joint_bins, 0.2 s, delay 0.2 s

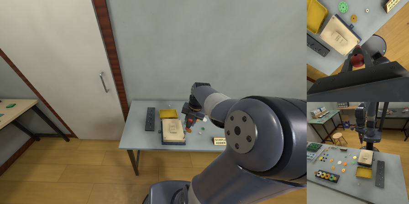R joints 8 11 97 0 71 21, 410 -50 1030, 1 0 -100, -49 -87 0, 31. Torso joints 469. Base. Camera 26 155 1505, 77 1 -64, 2 -100 0

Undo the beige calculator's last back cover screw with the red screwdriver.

127 127 129 127 126 218 51 128 128 128 128
